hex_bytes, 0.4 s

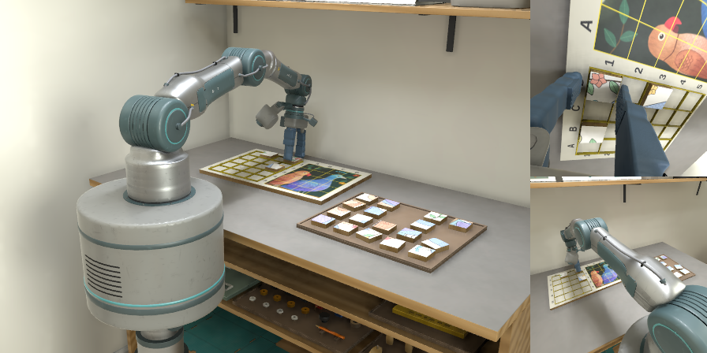R 81 611 1971, -12 98 -17, -61 -20 -77, 56. Base. Camera 652, 0 33 94, 100 0 0

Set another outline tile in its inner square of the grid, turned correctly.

A6E9346C18007FF80D5F9800800800
